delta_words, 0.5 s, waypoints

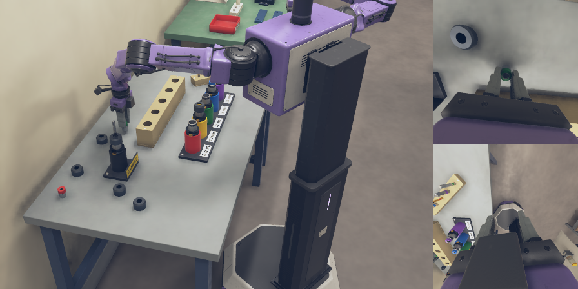R 350 852 1994, 0 100 0, 100 0 -1, 54. L -344 1081 1594, 0 100 0, 30 0 95, 24. Base. Camera 1125, 1 60 80, 100 -1 0

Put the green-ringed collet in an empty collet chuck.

R right 1 L right 79 up 92 away 15 tipaway 0 close 23 B500500500
